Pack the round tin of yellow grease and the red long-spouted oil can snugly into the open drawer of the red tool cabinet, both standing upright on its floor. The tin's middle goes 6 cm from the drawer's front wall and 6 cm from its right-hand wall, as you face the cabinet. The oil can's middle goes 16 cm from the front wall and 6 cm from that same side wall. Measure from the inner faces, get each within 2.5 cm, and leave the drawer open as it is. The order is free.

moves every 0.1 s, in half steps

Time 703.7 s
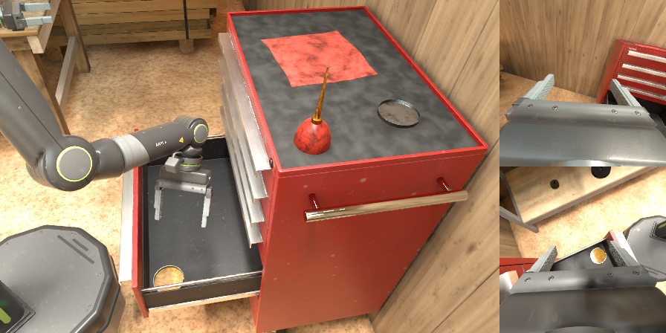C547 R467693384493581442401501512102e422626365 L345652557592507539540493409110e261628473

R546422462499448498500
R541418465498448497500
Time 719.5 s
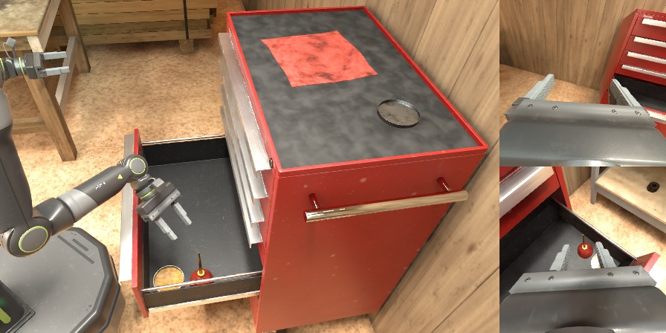C547 R461729402558571460443501418050e385679367 L345697557592507539540493409110e262673474

R497464502
R498486501
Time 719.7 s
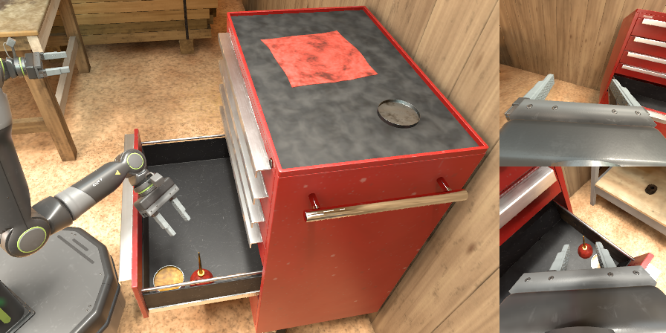C547 R460726403558570460443500418050e384679367 L345697557592507539540492409110e262673474

R500496500
hold
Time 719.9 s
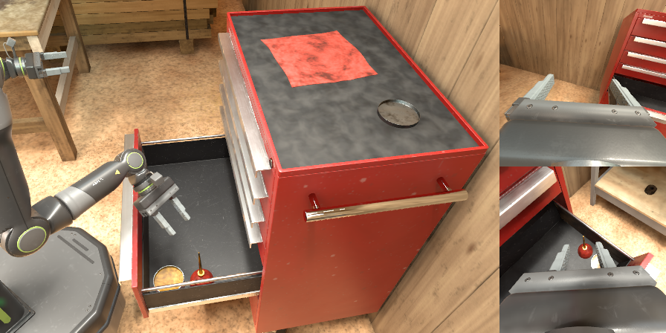C547 R460725403558570460443500418050e384679367 L345697557592507539540492409110e262673474

hold
hold
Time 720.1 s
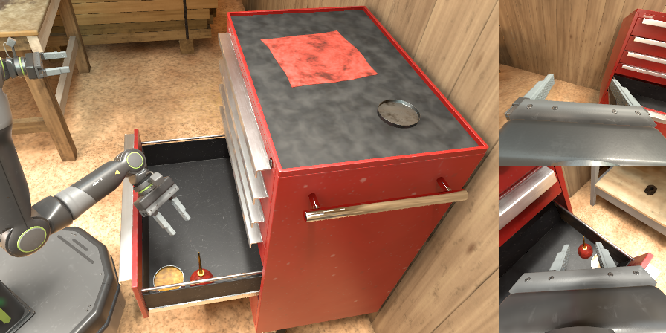C547 R460725403559570460443500418050e384679367 L345697557592507539540493409110e262673474

hold
hold
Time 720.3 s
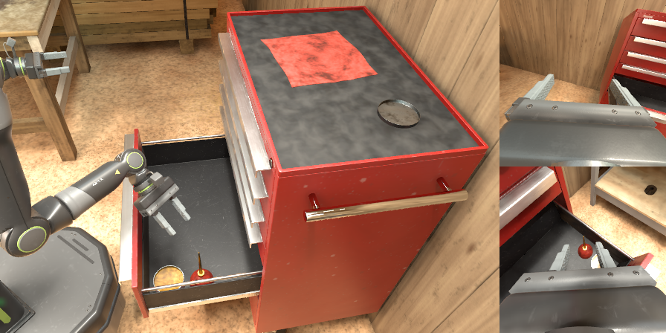C547 R460725403559570460443500418050e384679367 L345697557592507539540493409110e262673474

hold
hold
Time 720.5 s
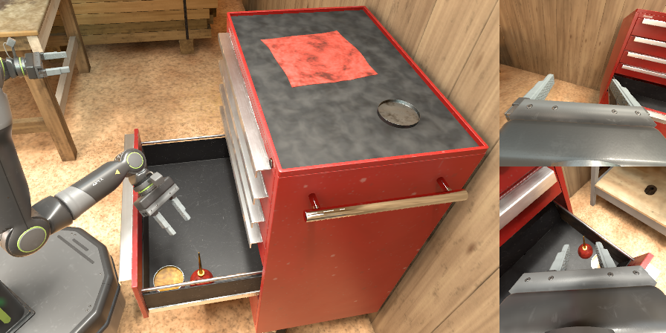C547 R460725403559570460443500418050e384679367 L345697557592507539540493409110e262673474

done
